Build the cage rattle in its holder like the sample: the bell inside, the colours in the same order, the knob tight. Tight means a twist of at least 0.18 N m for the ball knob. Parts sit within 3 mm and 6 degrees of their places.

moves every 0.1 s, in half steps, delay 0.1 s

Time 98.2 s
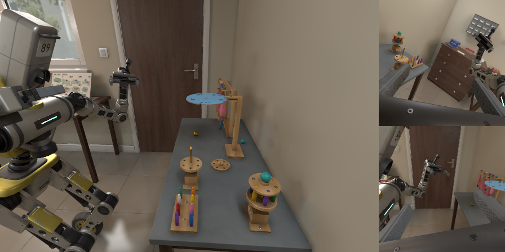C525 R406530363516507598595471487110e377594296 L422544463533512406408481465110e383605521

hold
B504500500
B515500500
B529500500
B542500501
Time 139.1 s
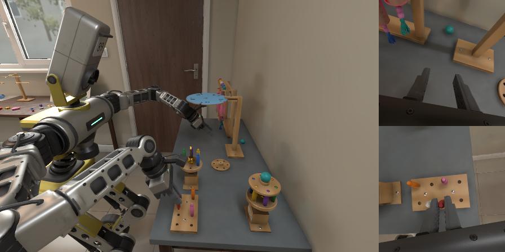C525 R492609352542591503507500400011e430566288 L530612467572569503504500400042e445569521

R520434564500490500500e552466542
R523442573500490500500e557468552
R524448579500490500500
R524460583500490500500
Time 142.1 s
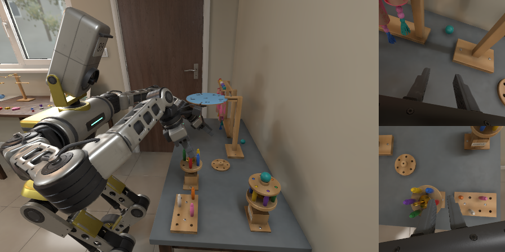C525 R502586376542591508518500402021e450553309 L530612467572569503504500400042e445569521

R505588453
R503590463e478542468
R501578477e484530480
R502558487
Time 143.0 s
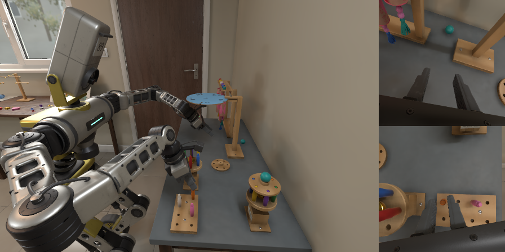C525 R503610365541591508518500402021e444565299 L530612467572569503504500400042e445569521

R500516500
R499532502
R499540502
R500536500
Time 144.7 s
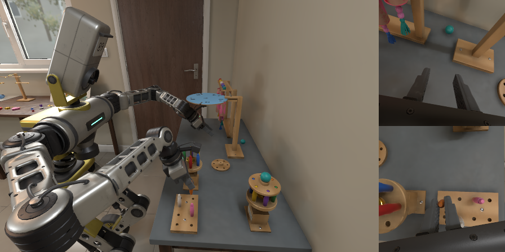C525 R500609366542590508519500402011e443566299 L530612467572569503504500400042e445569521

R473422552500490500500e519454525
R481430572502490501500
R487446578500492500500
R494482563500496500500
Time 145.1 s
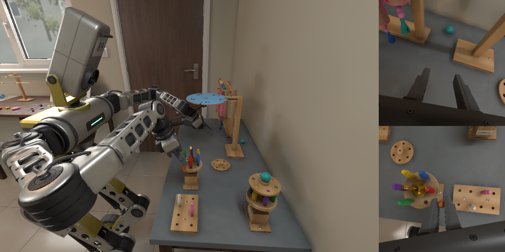C525 R495593379541591511525500403011e447557304 L530612467572569503504500400042e445569521

R498512542
R501516520
hold
hold
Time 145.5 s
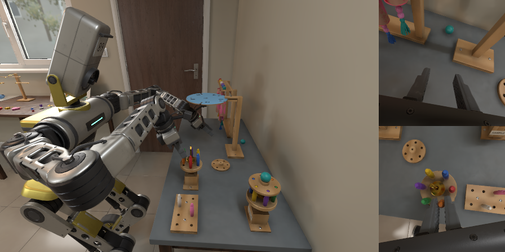C525 R495594386541591511526500403011e453555312 L530612467572569503504500400042e445569521

R500500500
R500502500
R500506500
R500512500
R500516500
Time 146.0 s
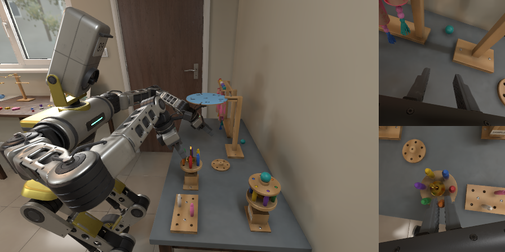C525 R495594386541590511526500403011e453556312 L530612467572569503504500400042e445569521

R500516500
R500512500
hold
hold
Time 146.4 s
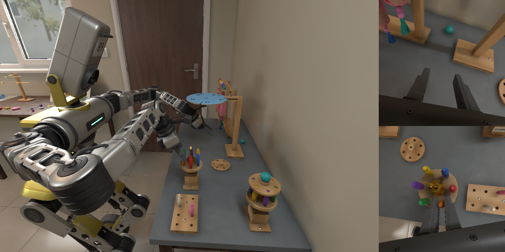C525 R495597387541590511526500403011e453557312 L530612467572569503504500400042e445569521

hold
hold
R500500500500498500510
R500500500500498500505
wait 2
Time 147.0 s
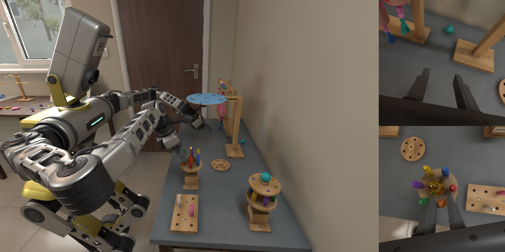C525 R494597387541590511527500404016e453557311 L530612467572569503504500400042e445569521

R502488501
R502466504500502500500
R501442513500504500500
R501426527499506497500
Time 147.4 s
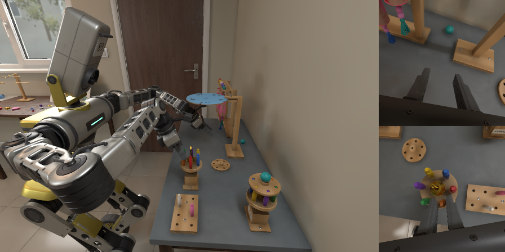C525 R495594387541590511526500403016e453556312 L530612467572569503504500400042e445569521

R503440550501510496526
R506478574501514496500
R513520581499516494500
R522548575500518493500
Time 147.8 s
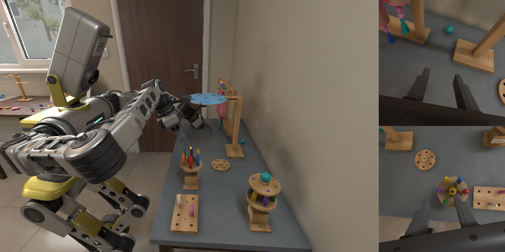C525 R495583397544589508519500402042e457549324 L530612467572569503504500400042e445569521

R532564564501520491500
R541570554501520491500
R552570544501518491500
R562570534501518491500
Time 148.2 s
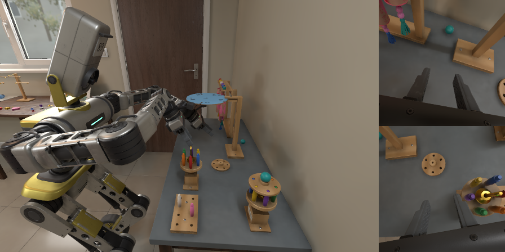C525 R502595412550587501505499400042e463553340 L530612467572569503504500400042e445569521

R570566525501518491500
R577562518502516494500
R584556508502512494500
R588548498501508496500
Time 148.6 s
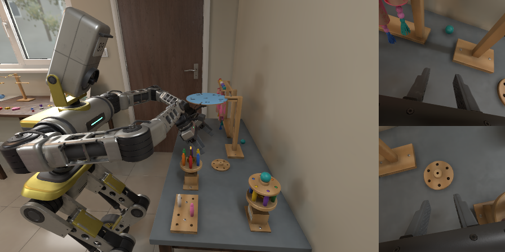C525 R517610418554584494491499400042e465561353 L530612467572569503504500400042e445569521

R582538492501504496500
R568528492501502498500
R545518494
R519508496
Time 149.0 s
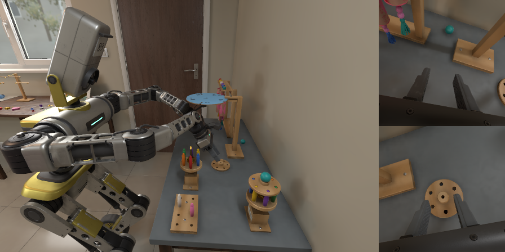C525 R532618418555583492487500401042e464567361 L530612467572569503504500400042e445569521

hold
hold
hold
R501512498 L519508496500500500504
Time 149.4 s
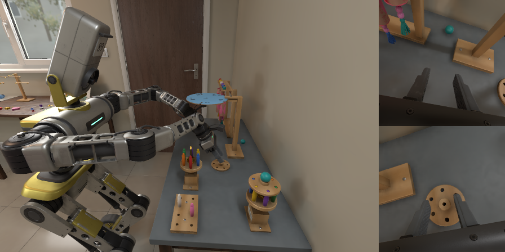C525 R536619417555583492487500401042e464568363 L530612467572569503504500400042e445569521

R501522498 L540516491
R501530498 L560518482500498500500
R501526498 L572514483e550500454
R500516500 L574510489
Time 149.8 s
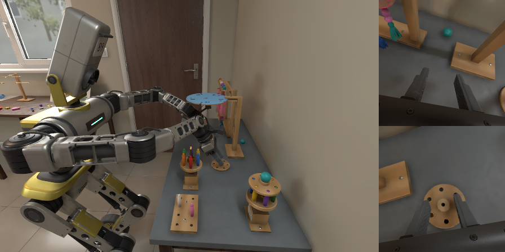C525 R536623417555583492487500401042e464570363 L538614466572569504505500400046e450571517

R500504500500500500460 L571504502499500497500
R499500502500500500460 L565502510501502496500
R498498499500500500469 L562502512
R491482499 L560502511499500497500
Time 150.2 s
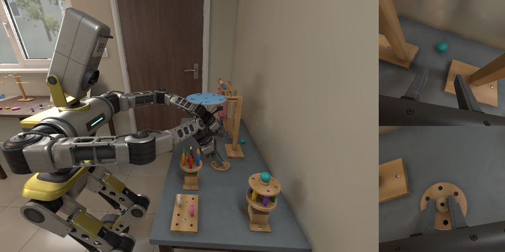C525 R536625417555583492487500401023e464571363 L552616465573569504505500400046e458571508

R479462498500498500500 L558504510499498497500
R457444500500492500500 L558506510500498500500
R437436501500486500500e504452447 L558506507499496502500
R427432502500478500500 L553506504501496503500
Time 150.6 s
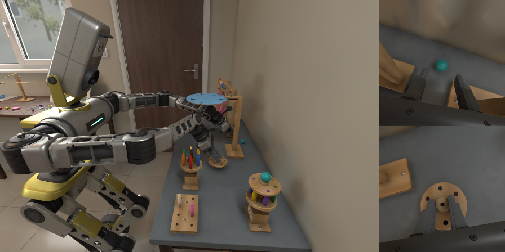C525 R533620417556583493488500401023e464567358 L565617467573568504506500400046e463572500

R425432501500470500500 L544508503501496503500
R425434498500466500500 L526506501
R425436498499464502500
R426438496499464502500
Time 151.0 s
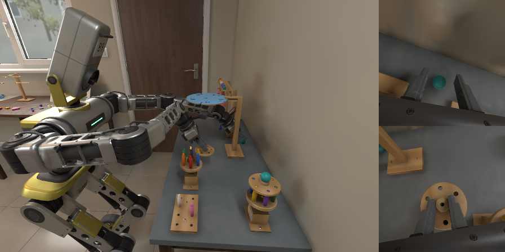C525 R515603417556582506510500400023e464557344 L576619468572569506508500400046e469573489

R426438492499464502500
R426436484500466500500
R427434476500468500500
R438438459499474502500
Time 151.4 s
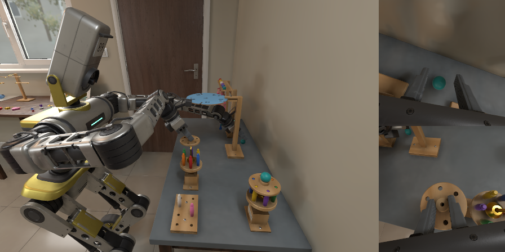C525 R501591415553583518532500405023e461550332 L576618468572569506508500400046e469573489

R454448446499482502500
R484470444
R509492451
R512500472
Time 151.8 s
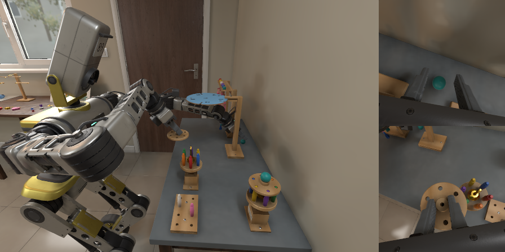C525 R489579404550583527548500412023e455547319 L576618468572569506508500400046e469573489

R504500491500498500500
hold
hold
R514502490
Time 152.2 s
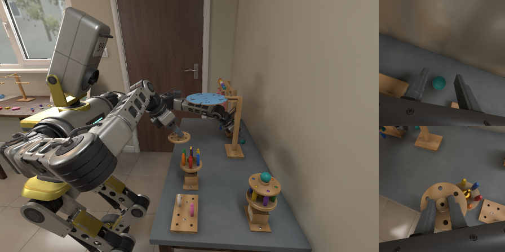C525 R491579401549583527549500413023e453548316 L576618468572569506508500400046e469573489

R527504477
R537506467502500501500
R539506463e486508474
R537506467
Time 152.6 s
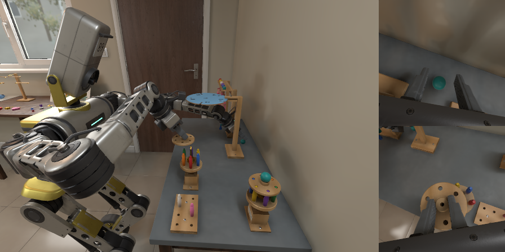C525 R496580396549583527549500413023e452551313 L576618468572569506508500400046e469573489

R530504472
R517506482
R506506494
R500510500
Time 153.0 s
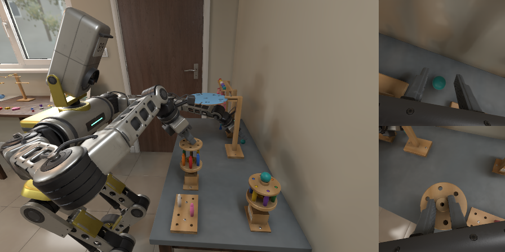C525 R502581390549583528549501413023e450552309 L576618468572569506508500400046e469573489

R499516502
R500522500
R500524500
R500516500
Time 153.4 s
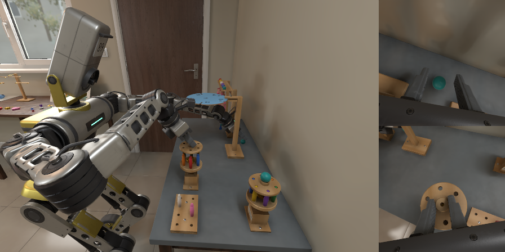C525 R502584390549583528549500413023e450554309 L576618468572569506508500400046e469573489

hold
hold
R498506499
R500514500
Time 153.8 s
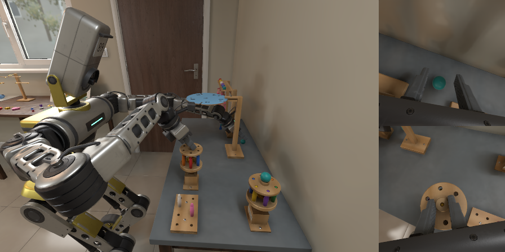C525 R502587390549583528549500413023e451555309 L576618468572569506508500400046e469573489

R500518500
R500516500
R500510500
hold
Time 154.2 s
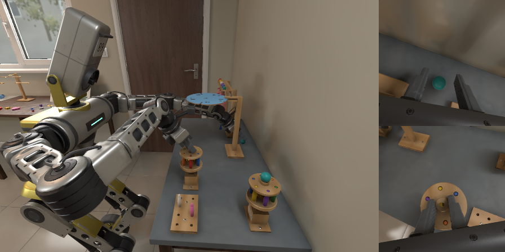C525 R502590390549583528549500413023e451556308 L576618468572569506508500400046e469573489

hold
R500504500500500500511 L500516500
R498502499 L500532500
R493490488 L500540500
R484476473501504503500 L500536500
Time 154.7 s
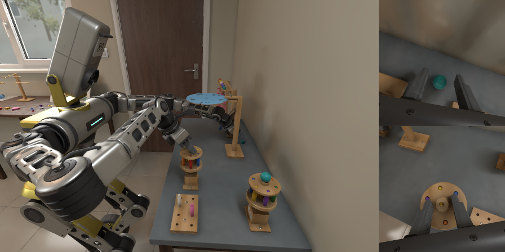C525 R502590390549582528549500413034e450557308 L576621468572569506508500400046e469575489

R478476450499514504500 L500520500
R474486430497524508500 L500508500500500500460
R475498426498530511500 L500500500500500500460
R476504431498532511500 L498498499500500500462
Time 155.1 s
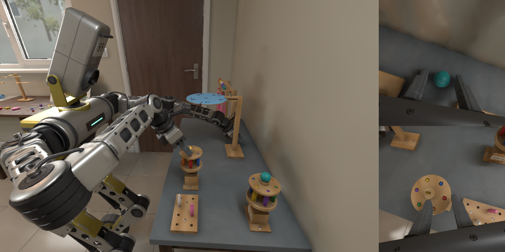C525 R497586380549584522540501408034e445555302 L576627468572569506508500400038e469577488

R478510435498532511500 L488484499
R480512436496532509500 L473472501501500498500
R480514436496534509500e472492477 L454472501
R479516433498532511500e467496473 L440482496499502497500
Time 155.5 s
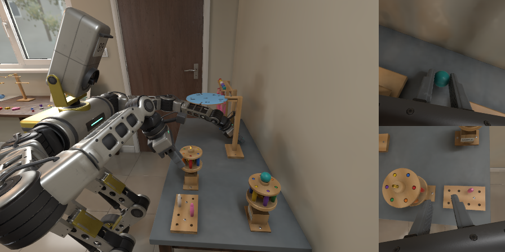C525 R493587367547588511519502402034e439555296 L574624468572569506508500400026e467576492

R475518426498530511500 L435486490
R474522423498526511500 L434492487e472490546
R479520433498516506500 L433494482e474488538
R483516450 L428496478500502500500
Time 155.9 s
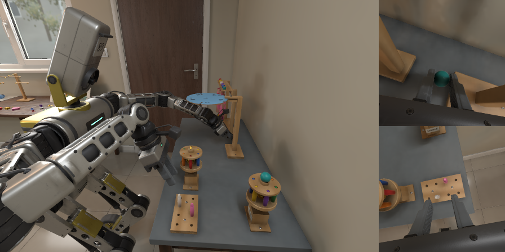C525 R488591352541591499496501400034e430556289 L561620467574568505507500400026e460573505

R490510472 L425496472
L422494462499502502500
L417494452499504502500
L415492443500504500500
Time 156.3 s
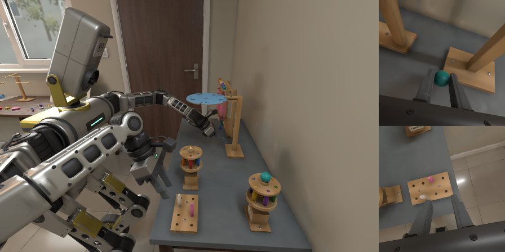C525 R485594343540592497491501400034e424558285 L543619460574568504506500400026e455572511

L416488435500504500500e503498495
L421486428500504500500e513494487
L424480423500506500500e523492477
R500500500 L428476421502508501500
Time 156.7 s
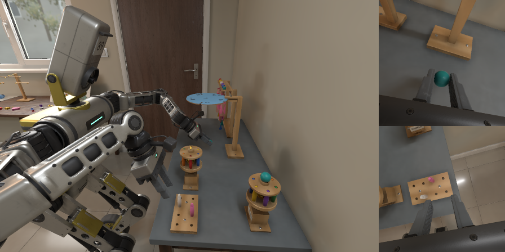C525 R485593343540592497491500400034e424557285 L527616448574567502503499400026e455572511

L433464420502510501500
L439458418500510500500
L448446420500512500500
L456436422499516502500e534466446
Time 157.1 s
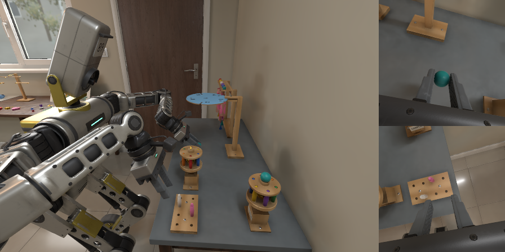C525 R485594343540592497491500400034e425558285 L510609429574567497496500400026e462570502

L464428423501520503500e526456450
L472424426501522503500e521454447
L482424430501522503500e517460453
L489426433499524502500e511458459
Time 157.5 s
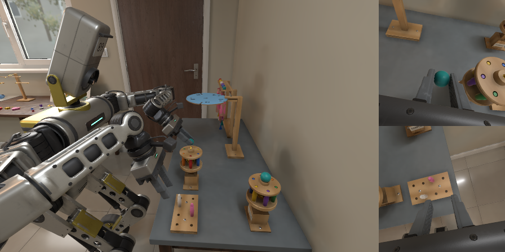C525 R485594343540592497491500400034e425558285 L501594412572568487483500402026e468562491

L496436437499526502500e507466468
L502448439500526500500
L507466442500526500500
L509484446500524500500
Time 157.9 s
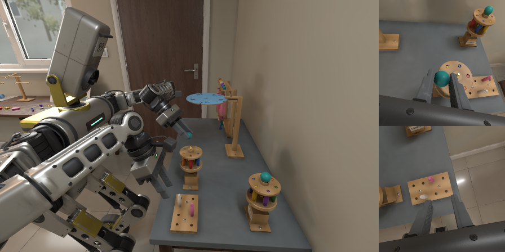C525 R485594343540592497491500400034e425558285 L500580398568569475465500406026e470555483

L509510461499518502500
L507528476500512500500
L504522491500506500500
L501508498
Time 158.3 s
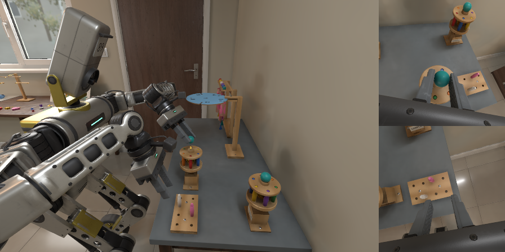C525 R485594343540592497491500400034e425558285 L502581389563570466452500412026e471556479

hold
hold
L500506500
L502514501
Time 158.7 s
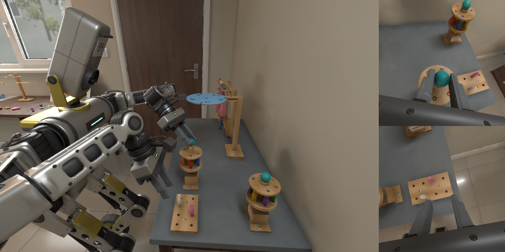C525 R485594343540592497491500400034e425558285 L502582389563570465451500413026e472557479

L502518501
L499518502
L499512502
L500506500
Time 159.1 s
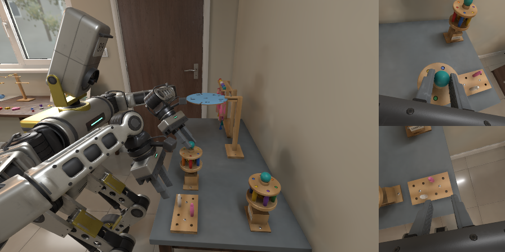C525 R485594343540592497491500400034e425558285 L502585389563570465451500413026e472559480

hold
hold
L500502500500500500514
hold
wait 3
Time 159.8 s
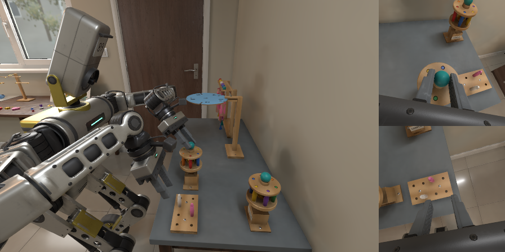C525 R485594343540592497491500400034e425558285 L502586389563570465451500413034e472559480

L500498500
L502500501502492511500
L502502501505476532500
L500504500503458553500
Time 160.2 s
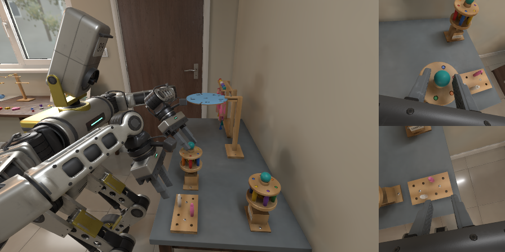C525 R485594343540592497491500400034e425558285 L502586390561572467453499412040e472559479

L497504501501442563500
L496504502499430562500
L494502501498424557500
L494502501498418549500e495474453
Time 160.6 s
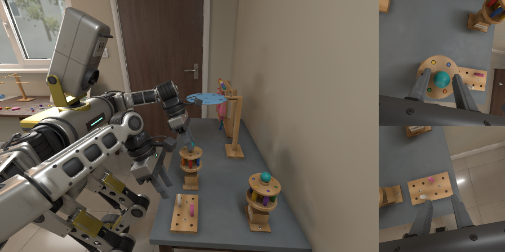C525 R485594343540592497491500400034e425558285 L502587390534593487496488401040e473556465

L497502501498412539500e492464466
L499500502497408529500e493466471
L500502500498406521500
L500500500499404512500
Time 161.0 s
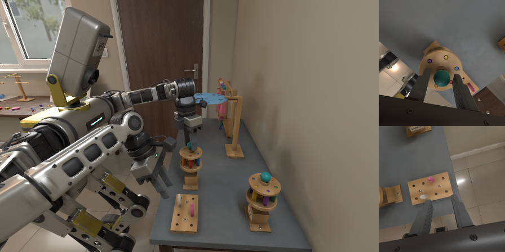C525 R485594343540592497491500400034e425558285 L501587390507600498560495420040e472550456

L500500500500404507500
L500500500499410504500e495480497
L500500500499422502500
L500500500500444500500
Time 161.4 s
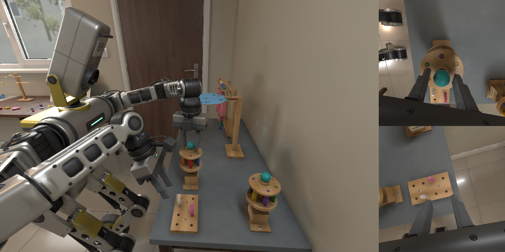C525 R485594343540592497491500400034e425558285 L501587390500600500598500478040e471547454

L500502500500474500500
L500500500
hold
hold
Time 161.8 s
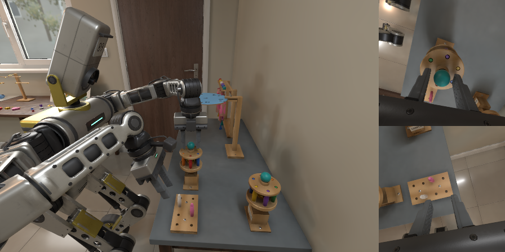C525 R485594343540592497491500400034e425558285 L501587390500600500600500503040e471546454

L500500500500500500460
hold
hold
hold
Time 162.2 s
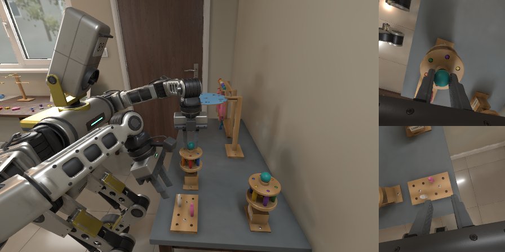C525 R485594343540592497491500400034e425558285 L501587390500600500600500503026e471546454

L500500500500526500500
L500500500500568500500
L500500500500598500500
L500500500500608500500
